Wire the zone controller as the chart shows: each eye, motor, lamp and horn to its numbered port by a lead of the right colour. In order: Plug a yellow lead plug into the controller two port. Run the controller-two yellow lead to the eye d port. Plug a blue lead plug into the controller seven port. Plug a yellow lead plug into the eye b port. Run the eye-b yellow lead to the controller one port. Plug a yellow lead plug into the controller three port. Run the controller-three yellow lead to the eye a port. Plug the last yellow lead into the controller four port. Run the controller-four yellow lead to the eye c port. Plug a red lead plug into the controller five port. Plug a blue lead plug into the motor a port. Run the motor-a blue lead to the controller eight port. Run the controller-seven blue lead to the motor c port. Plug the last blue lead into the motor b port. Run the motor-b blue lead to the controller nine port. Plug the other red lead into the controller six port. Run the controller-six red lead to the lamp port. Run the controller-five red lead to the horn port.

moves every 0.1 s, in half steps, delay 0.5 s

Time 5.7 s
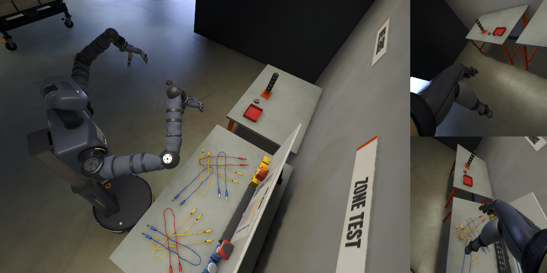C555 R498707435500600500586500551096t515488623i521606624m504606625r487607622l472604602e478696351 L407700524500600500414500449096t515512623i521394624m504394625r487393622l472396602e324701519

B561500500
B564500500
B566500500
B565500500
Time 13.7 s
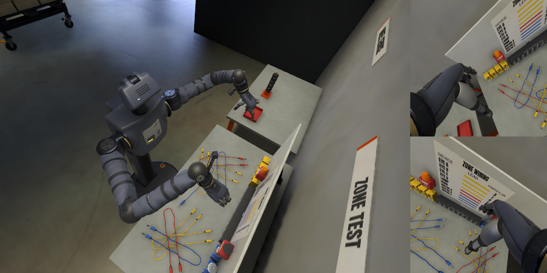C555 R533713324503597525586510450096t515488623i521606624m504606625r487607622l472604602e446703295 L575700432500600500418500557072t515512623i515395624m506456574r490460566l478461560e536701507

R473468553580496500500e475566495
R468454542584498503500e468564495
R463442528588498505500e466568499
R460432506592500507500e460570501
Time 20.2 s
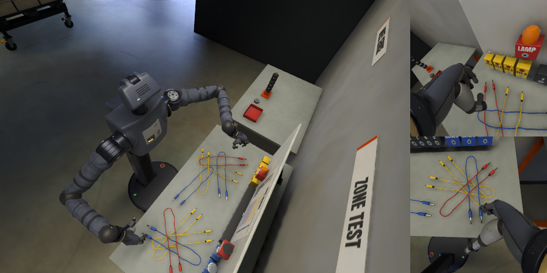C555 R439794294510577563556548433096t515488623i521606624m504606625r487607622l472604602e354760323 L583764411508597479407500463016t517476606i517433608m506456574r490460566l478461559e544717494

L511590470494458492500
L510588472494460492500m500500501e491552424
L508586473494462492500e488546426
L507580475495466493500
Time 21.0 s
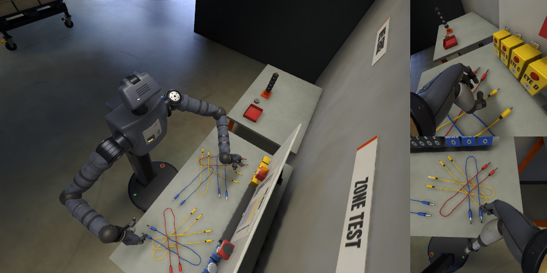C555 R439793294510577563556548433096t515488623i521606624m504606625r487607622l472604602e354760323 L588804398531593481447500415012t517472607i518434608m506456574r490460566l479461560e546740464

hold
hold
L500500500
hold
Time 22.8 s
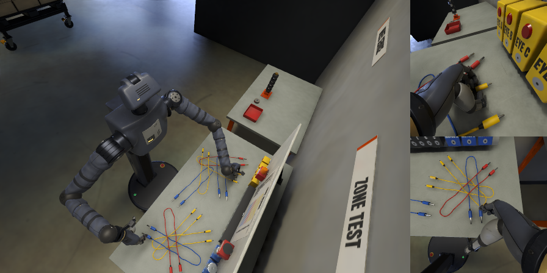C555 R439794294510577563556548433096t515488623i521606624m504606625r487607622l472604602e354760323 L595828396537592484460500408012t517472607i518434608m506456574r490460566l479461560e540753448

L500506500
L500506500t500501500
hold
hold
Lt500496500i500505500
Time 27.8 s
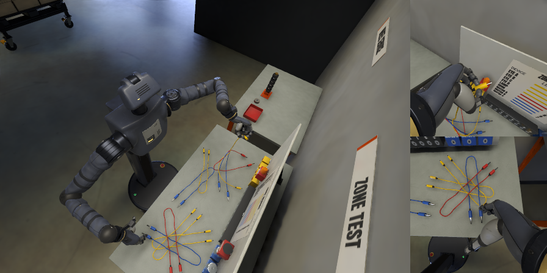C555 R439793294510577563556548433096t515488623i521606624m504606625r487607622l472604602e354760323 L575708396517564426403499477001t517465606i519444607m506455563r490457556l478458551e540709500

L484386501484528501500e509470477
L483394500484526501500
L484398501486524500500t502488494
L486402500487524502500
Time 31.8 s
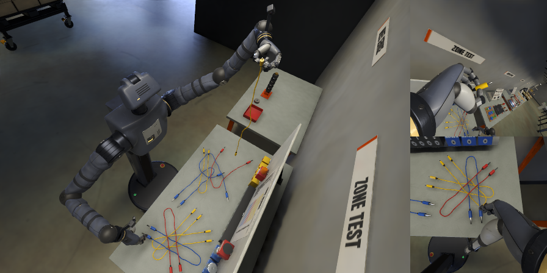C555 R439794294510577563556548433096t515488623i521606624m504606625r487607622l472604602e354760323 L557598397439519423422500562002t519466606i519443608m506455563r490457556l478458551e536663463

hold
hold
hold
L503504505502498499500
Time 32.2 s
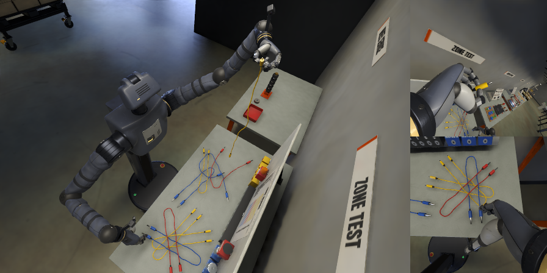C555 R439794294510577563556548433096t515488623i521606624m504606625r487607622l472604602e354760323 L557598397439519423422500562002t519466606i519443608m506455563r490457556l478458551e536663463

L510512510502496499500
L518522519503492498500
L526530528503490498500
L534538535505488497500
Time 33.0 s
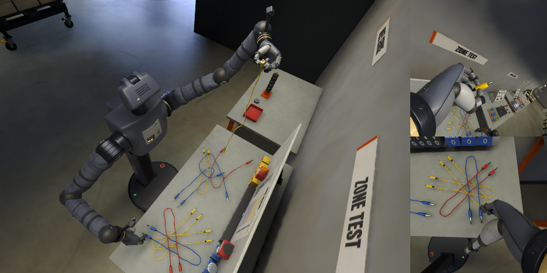C555 R439794294510577563556548433096t515488623i521606624m504606625r487607622l472604602e354760323 L559601400442521421419500559002t519466606i519443608m506455563r490457556l478458551e537665465

L539546539508486497500
L539546539506484498500
L540546540506484498500
L538546542508486497500t500495498i500506496
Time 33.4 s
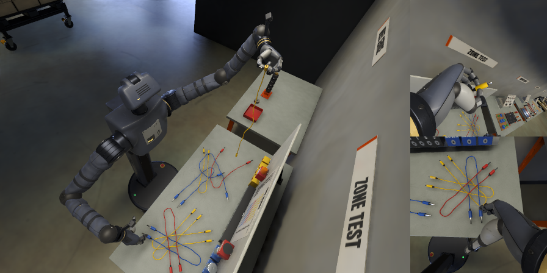C555 R439794294510577563556548433096t515488623i521606624m504606625r487607622l472604602e354760323 L568611408452525416413500550002t519466606i519443608m506455563r490457556l478458551e540672474

L538546542508486497500
L539546539506484498500
L538546537506484498500
L535550534508486497500
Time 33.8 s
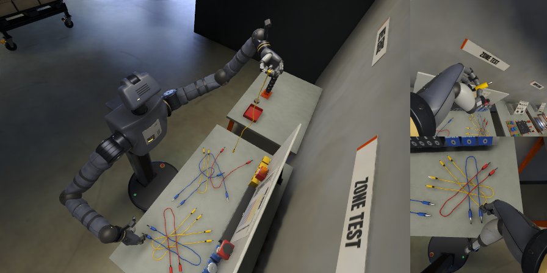C555 R439794294510577563556548433096t515488623i521606624m504606625r487607622l472604602e354760323 L577621416462530412408500540002t519466606i519443608m506455563r490457556l478458551e542680482

L530556530508488497500e492532537
L520562522508492497500e490534541
L513562515509494499500
L506556508509498499500
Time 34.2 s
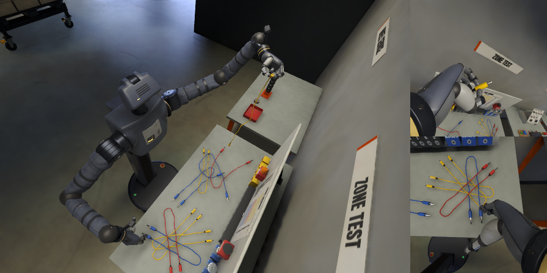C555 R439793294510577563556548433096t515488623i521606624m504606625r487607622l472604602e354760323 L586631425472534410404500529002t518466606i519444608m506455563r490457556l478458551e542686489

L501546502506500498500
L499536498506500498500
L499528498
L498524501504500499500
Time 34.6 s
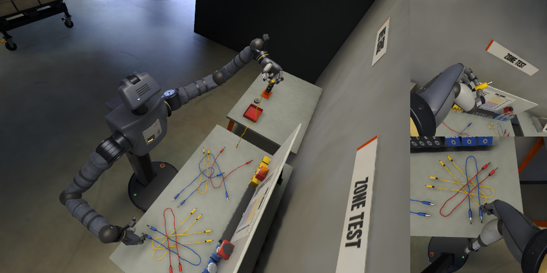C555 R439793294510577563556548433096t515488623i521606624m504606625r487607622l472604602e354760323 L592644430480540410402500522002t518466606i519444608m506455563r490457556l478458551e540693497

L498526501
L493532505504500499500
L487544509506498498500
L474562518509496499500
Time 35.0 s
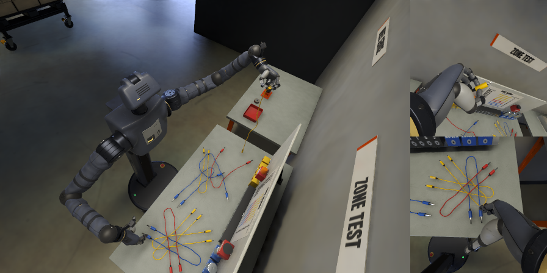C555 R439794294510577563556548433096t515488623i521606624m504606625r487607622l472604602e354760323 L592653431481544412402500521002t518466606i519444608m506455563r490457556l478458551e538699502

L464578525512494499500
L452590533513494498500t500494498i501506497
L447600536515494497500t501493497i502507496
L443606537515492497500t501491496i502508496e397508580
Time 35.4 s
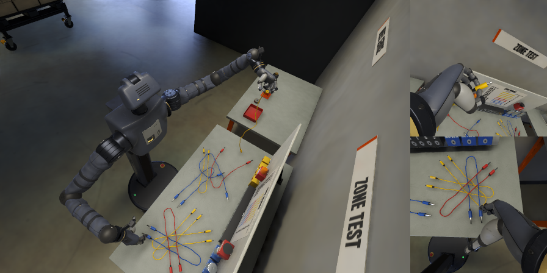C555 R439794294510577563556548433096t515488623i521606624m504606625r487607622l472604602e354760323 L591660431482547414402500521002t518466606i519444608m506455563r490457556l478458551e536702505

L443606534514492500500t501490495i502509495e396504567
L449604525514494500500t501489495i501510494e407504552
L457602512514494500500t501488494i501511493
L469600487514494503500t502488494
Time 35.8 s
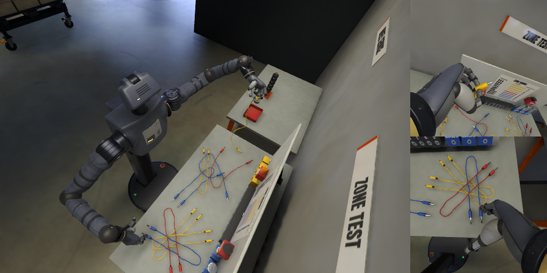C555 R439794294510577563556548433096t515488623i521606624m504606625r487607622l472604602e354760323 L583678437486554417401500516002t518466607i519444608m506455563r490457556l478458551e525707519

L479598463513494505500t502492497i502508496
L491594438513496508500t501495498i501505497
L499592421511496509500
L502592414511496509500t501494497i500506496
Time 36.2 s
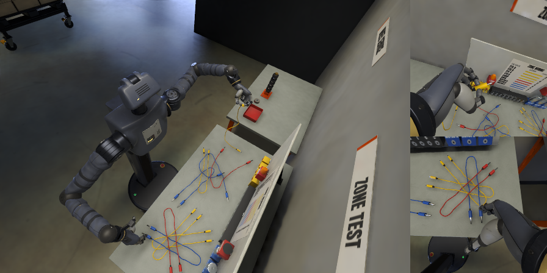C555 R439793294510577563556548433096t515488623i521606624m504606625r487607622l472604602e354760323 L572701443492563423401500511001t518466606i519444608m506455563r490457556l478458551e504709534

L502592414511496509500t501493496i501507496
L502590414510496510500t501492496i501508496
L500590415510494510500t501490495i502509495
L501590417510490510500t501489495i501510494
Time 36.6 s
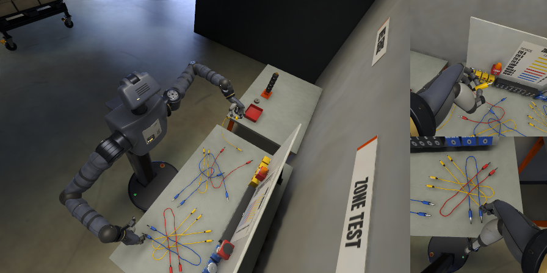C555 R439793294510577563556548433096t515488623i521606624m504606625r487607622l472604602e354760323 L568721435492569428400495507001t518466607i520444608m506455563r490457556l478458551e500707535

L501590417511486512500t501488494i502511494
L500590420511478512500
L499590425509470513500e566546406
L499588428507460514500e560546396
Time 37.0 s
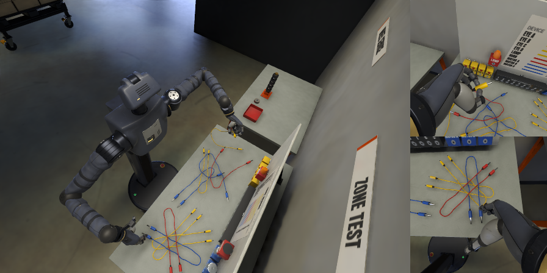C555 R439793294510577563556548433096t515488623i521606624m504606625r487607622l472604602e354760323 L569741416488574433401487503001t518466606i519444608m506455563r490457556l478458551e517710526

L498586431506454515500
L497588432504450517500
L498588431502448518500
L498588431501448516500
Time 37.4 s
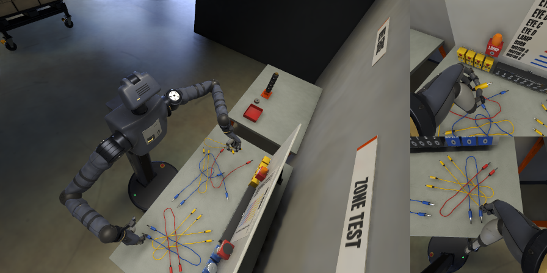C555 R439794294510577563556548433096t515488623i521606624m504606625r487607622l472604602e354760323 L569761399489577438403478489001t518465606i520444608m506455563r490457556l478458551e534719509

L500586432500448517500e502556387
L501586434497448517500e494550392
L503582434496452515500e479558398
L510576440496460512500e465568410
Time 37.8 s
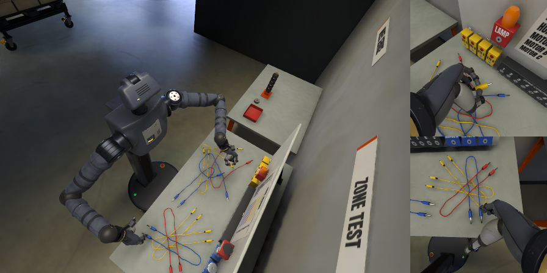C555 R439793294510577563556548433096t515488623i521606624m504606625r487607622l472604602e354760323 L569780384501579439415468457001t518465606i521444608m506455563r490457556l478458551e545731486

L518568449497470509500e459564423
L530554460498482504500e468540439
L536540468498492501500t503488494e482514452
L535526476
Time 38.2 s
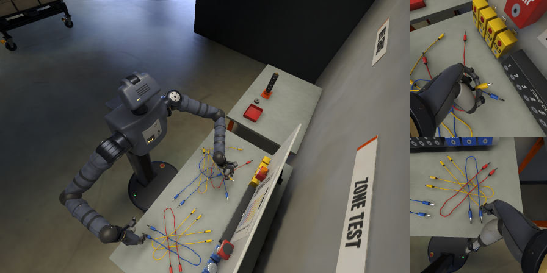C555 R439794294510577563556548433096t515488623i521606624m504606625r487607622l472604602e354760323 L570799370514579441442458430001t518465606i521444608m506455563r490457556l478458551e545743462

L529516482
L520506491
L511502495t502490495i500510494
Lt502494497i499507496
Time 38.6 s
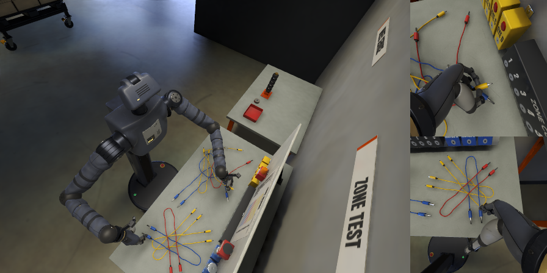C555 R439793294510577563556548433096t515488623i521606624m504606625r487607622l472604602e354760323 L574812359520580443459454421001t518465606i521444608m506455563r490457556l478458551e538755445

Lt502495497i500505497
Lt501495498i501505498
hold
hold
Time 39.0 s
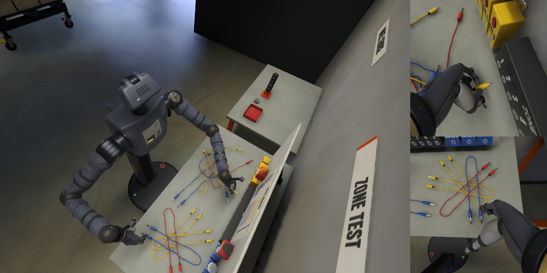C555 R439794294510577563556548433096t515488623i521606624m504606625r487607622l472604602e354760323 L579816356520579443459454421001t518465606i520444608m506455563r490457556l478458551e536755439

hold
hold
L500500500498498501500
hold
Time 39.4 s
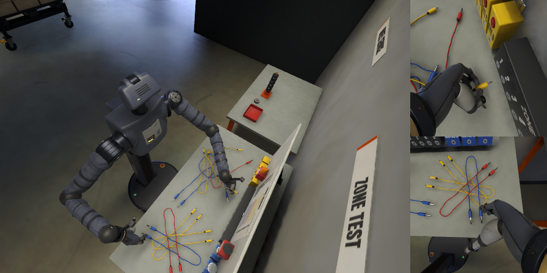C555 R439794294510577563556548433096t515488623i521606624m504606625r487607622l472604602e354760323 L580816355520579442459454422002t519466606i519444608m506455563r490457556l478458551e536755438

L500500500500500500500
hold
hold
L504498499500504500500
L512496496500510500500
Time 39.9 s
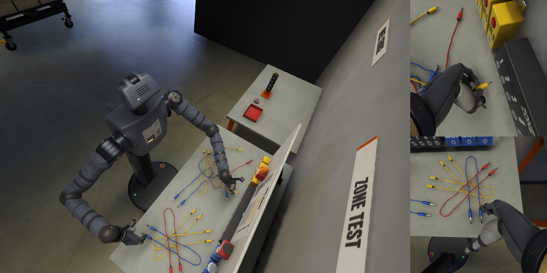C555 R439794294510577563556548433096t515488623i521606624m504606625r487607622l472604602e354760323 L580816355520579442460453422002t519466607i519444608m506455563r490457556l478458551e536755438

L521496495500516500500
L526496492501520502500
L526496492501518502500
L522496490500512500500
L516498491500506500500
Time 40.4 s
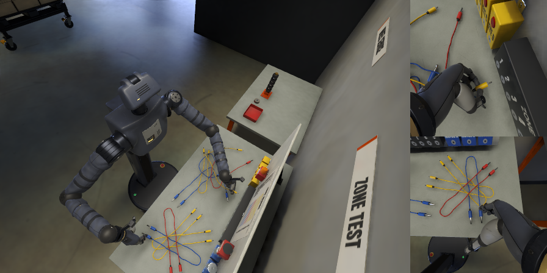C555 R439794294510577563556548433096t515488623i521606624m504606625r487607622l472604602e354760323 L580816355520579442459453422002t519466607i519444608m506455563r490457556l478458551e536755438

L510498493
hold
hold
Lt500494497i501506497
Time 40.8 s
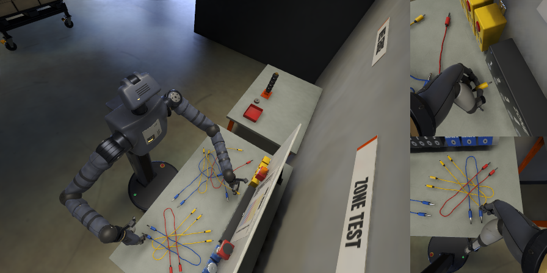C555 R439793294510577563556548433096t515488623i521606624m504606625r487607622l472604602e354760323 L585815354512580441449453427002t519466607i519444608m506455563r490457556l478458551e537753437

hold
hold
hold
hold
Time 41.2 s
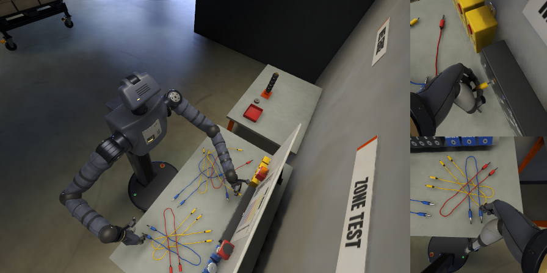C555 R439794294510577563556548433096t515488623i521606624m504606625r487607622l472604602e354760323 L587815352510580440447453429002t519466607i519444608m506455563r490457556l478458551e537752435

hold
L503500498t500493497i501506496
L507500495499498498500t501491496i502508495
L509498492i502509495
L513496487t501489495i502511494
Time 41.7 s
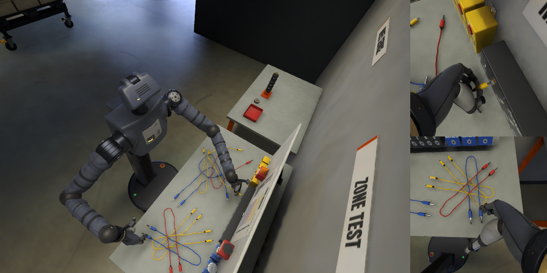C555 R439794294510577563556548433096t515488623i521606624m504606625r487607622l472604602e354760323 L587815352510580440447453429002t519466606i518444608m506455563r490457556l478458551e537752435

L516494484t501487493i502513492
L516496484t502485492i503514491
L516496484t503484491i504516489
L515494483t504483491i503518488
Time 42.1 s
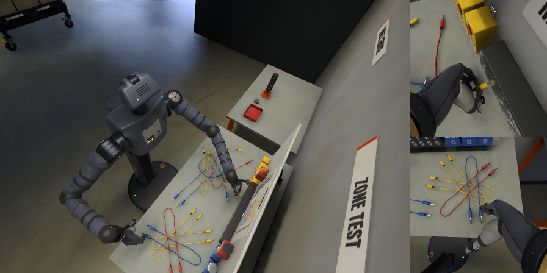C555 R439793294510577563556548433096t515488623i521606624m504606625r487607622l472604602e354760323 L587815352511580440448453429001t518466606i519443608m506455563r490457556l478458551e537752435

L513496484i504518488
L508496487
hold
hold
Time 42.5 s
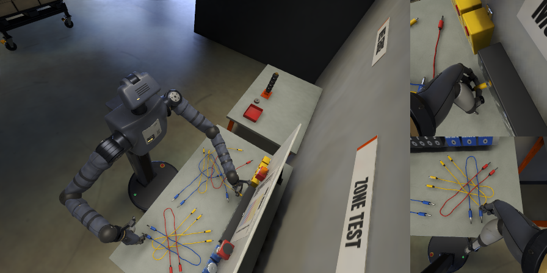C555 R438793294510577563556548433096t515488623i521606624m504606625r487607622l472604602e354760323 L589815351511580441448454428001t516465605i519443608m506455563r490457556l478458551e536751432

R501502497 L501496497
L494498502
L495498503
R501500502
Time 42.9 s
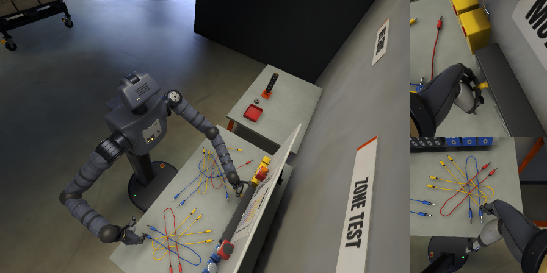C555 R438793294510577563556548433096t515488623i521606624m504606625r487607622l472604602e354760323 L590815350511580441448454428000t516464605i518443608m506455563r490457556l478458551e536751430

L497498502
Lt502483490
Lt501487492i503514491
Lt500495498i501505498
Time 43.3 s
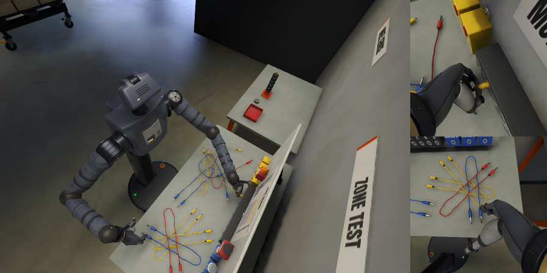C555 R439794294510577563556548433096t515488623i521606624m504606625r487607622l472604602e354760323 L590815350512579440448453428000t518464606i518443608m506455563r490457556l478458551e536751432

Lt500501500i500499500
Lt500502500i500498500
Lt500504501i499497500
Lt500504501i499497499
Lt500508502i499492499m500501505r500502503l500501503
Lt500504500i499494499m500501506r500503504
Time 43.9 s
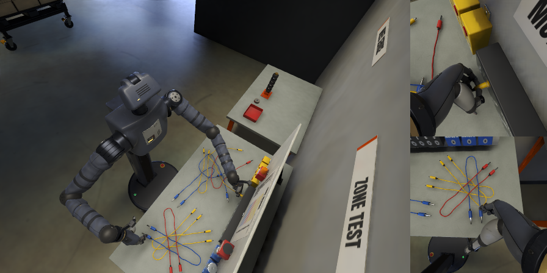C555 R439794294510577563556548433096t515488623i521606624m504606625r487607622l472604602e354760323 L589815350511579440448453429001t518465606i518443609m506455563r490457556l478458551e536751432

Lt500502499m500500506r500502506l501502506
Lm500500506l500501503
Lm500500505
Lm500500504r500500502l500500502
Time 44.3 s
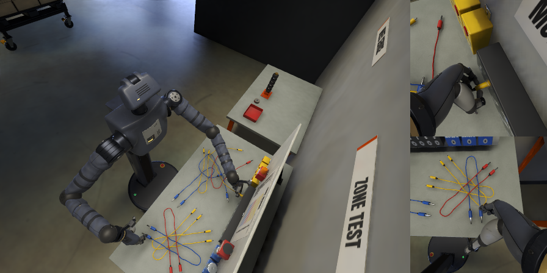C555 R439794294510577563556548433096t515488623i521606624m504606625r487607622l472604602e354760323 L589814351511579440448453429007t518469607i518439608m506455563r490457556l478458551e536751433

L502498499m500500502r500500502
Lr500500502
Lr500500502l501500502
L499494506r500500502
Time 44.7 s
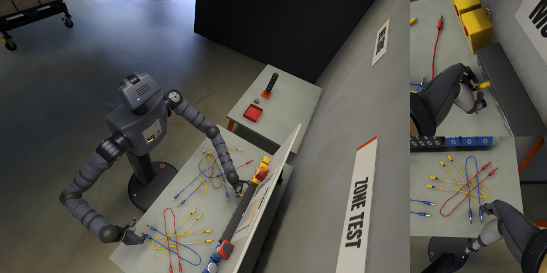C555 R439794294510577563556548433096t515488623i521606624m504606625r487607622l472604602e354760323 L589815351511579440448453429013t518473606i517433608m506456571r490460562l478461556e536752433

L498486511
R500498500 L496474522e517490532
L495464532
L498458547502498499500
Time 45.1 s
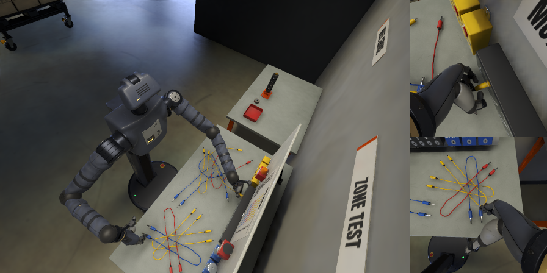C555 R439794294510577563556548433096t515488623i521606624m504606625r487607622l472604602e354760323 L589814350511579440448453429013t518473606i517433608m506456574r490460564l478461558e536751432

L498458560505496497500
L502460574509494496500
L507464585511494495500
L509468594513492494500e514480570
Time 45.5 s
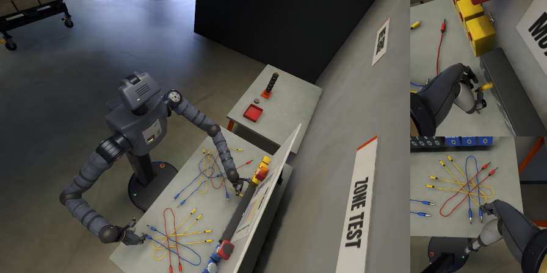C555 R439794294510577563556548433096t515488623i521606624m504606625r487607622l472604602e354760323 L589810354512579440448454428013t518473606i517433608m506456574r490460566l479461559e538751436

L509474598514490493500e512478570
L513482600514490493500
L511490601515490494500
L513494603517490493500
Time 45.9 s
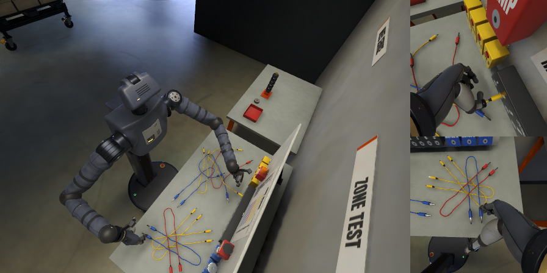C555 R439793294510577563556548433096t515488623i521606624m504606625r487607622l472604602e354760323 L589802368516581444449458425013t518473606i517433608m506456574r490460566l479461559e542748449

L513498603517490493500
L511504601515488494500e494484558
L512508599515488494500e493482553
L511518594517490496500
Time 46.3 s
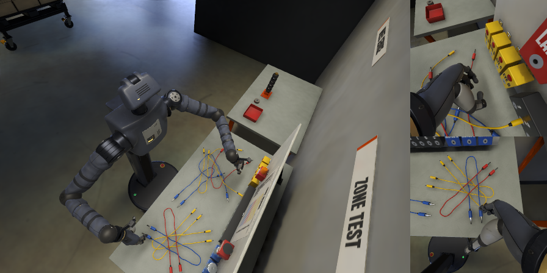C555 R439793294510577563556548433096t515488623i521606624m504606625r487607622l472604602e354760323 L592797389524585454452469418013t518473606i517433608m506456574r490460566l479461559e545745464

L510530588515492497500
L509542584514492495500
L510550578514492495500
L508554572512494496500
